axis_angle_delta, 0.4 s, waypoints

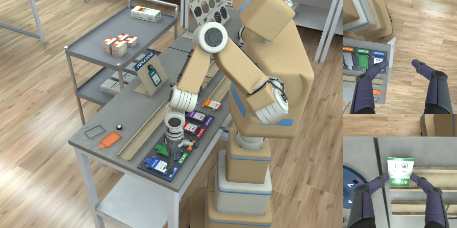R 13 -608 25, 4 -3 -100, 44 90 -1, 47, tips 0 -32 146, 0 31 147. L 324 332 226, 0 0 -100, 22 98 0, 53, tips 0 35 146, 0 -35 147. Base. Camera 261 1165 1204, 7 -75 -66, -100 -8 0

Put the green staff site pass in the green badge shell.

right position: 0.0 0.0 0.0; rotation: -0.92 -0.23 -0.30 0.1; gripper: 3.1; thumb: 0.0 1.0 0.0; index: 0.0 -0.6 -0.1
left position: 0.0 0.0 0.0; gripper: 5.3; thumb: 0.0 0.0 0.0; index: 0.0 -0.1 0.0
base: 0.0 0.0 0.0
